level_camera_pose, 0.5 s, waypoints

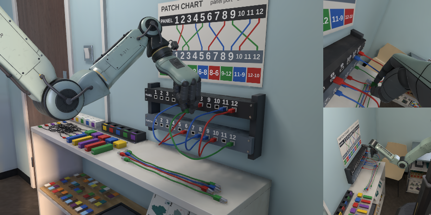R 79 175 842, 9 98 16, 68 6 -73, 1, tips 21 43 148, 21 71 150, 8 54 76, -14 52 67. Base. Camera 411, 0 20 98, 100 0 0
R520544460509598516568506427001t500500500i500500500m500500500r500500500 B500500500

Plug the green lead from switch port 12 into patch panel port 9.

R521544461508598516568506427000t500503499i501495499m500500501
